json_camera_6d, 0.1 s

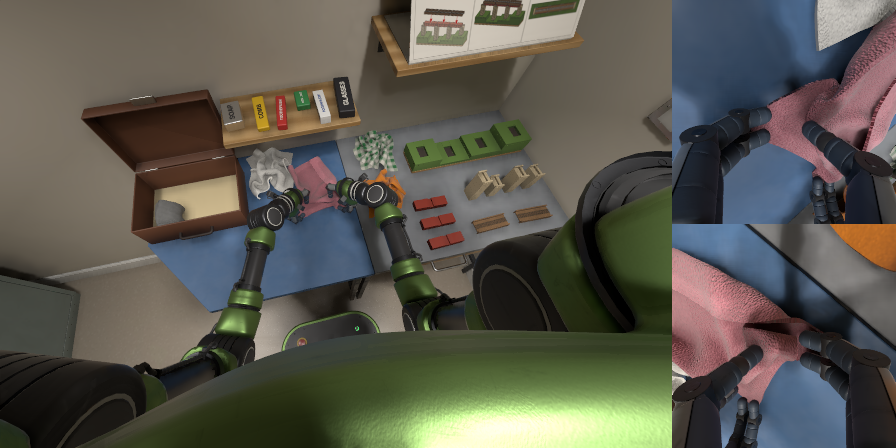R 4 -81 964, -31 16 94, 75 65 13, 34, tips 0 -29 146, 12 22 146, -12 23 146. L -115 -55 955, 18 9 98, 46 -89 0, 29, tips 0 26 146, 12 -20 145, -12 -20 145. Base. Camera 869, 0 -41 -91
{"right": {"position": [0.004, -0.081, 0.964], "rotation": [0.590, -0.741, 0.321, 0.747, 0.652, 0.131], "gripper": 0.034, "thumb": [0.000, -0.029, 0.146], "index": [0.012, 0.022, 0.146], "middle": [-0.012, 0.023, 0.146]}, "left": {"position": [-0.115, -0.055, 0.955], "rotation": [-0.868, -0.456, 0.195, 0.464, -0.886, -0.005], "gripper": 0.029, "thumb": [0.000, 0.026, 0.146], "index": [0.012, -0.020, 0.145], "middle": [-0.012, -0.020, 0.145]}, "base": [0.000, 0.000, 0.000]}

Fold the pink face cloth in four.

{"right": {"position": [0.010, -0.056, 0.965], "rotation": [0.561, -0.758, 0.333, 0.781, 0.618, 0.089], "gripper": 0.055, "thumb": [0.000, -0.029, 0.146], "index": [0.012, 0.044, 0.149], "middle": [-0.012, 0.044, 0.149]}, "left": {"position": [-0.123, -0.022, 0.957], "rotation": [-0.864, -0.458, 0.209, 0.477, -0.877, 0.048], "gripper": 0.057, "thumb": [0.000, 0.026, 0.146], "index": [0.012, -0.048, 0.149], "middle": [-0.012, -0.049, 0.149]}, "base": [0.000, 0.000, 0.000]}
